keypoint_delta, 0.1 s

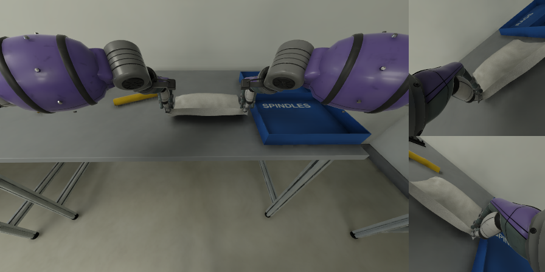R 140 291 425, -1 99 13, -10 -13 99, 0, tips 15 38 126, 22 51 126, 4 49 126, -12 47 122. L -122 291 423, 2 99 13, -10 13 -99, 0, tips 15 -39 125, 22 -52 126, 4 -50 126, -12 -47 122. Base. Head 0 46. Camera 1238, 0 72 70, 100 0 0

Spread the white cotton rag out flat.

R500513484500499490500501491t501513495i499493497m500496498r500501500 L501513484498499490498501491t501487496i499508497m500502499r500499500 E500499
